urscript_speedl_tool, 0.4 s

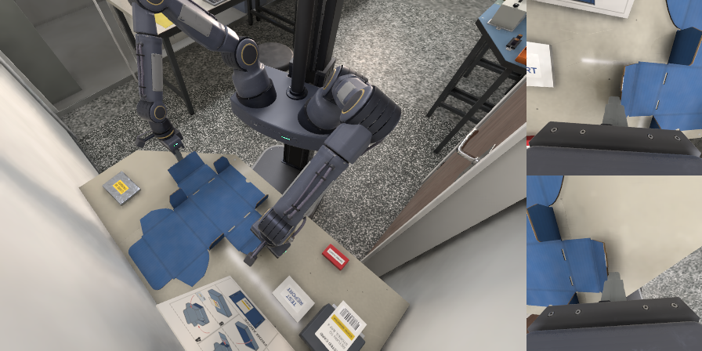R -341 784 574, 12 98 -13, -69 18 70, 0. L -12 784 243, -12 98 13, -69 -18 70, 0. Base. Camera 839, -2 85 53, 100 3 0

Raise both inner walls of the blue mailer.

speedl(in_tool([0.001, -0.085, 0.015, 0.30, -0.01, 0.00]), a=5) # right
rq_move(255) # right
speedl(in_tool([-0.001, 0.087, 0.017, -0.32, 0.01, 0.00]), a=5) # left
rq_move(255) # left
set_base([0.000, 0.000, 0.000])
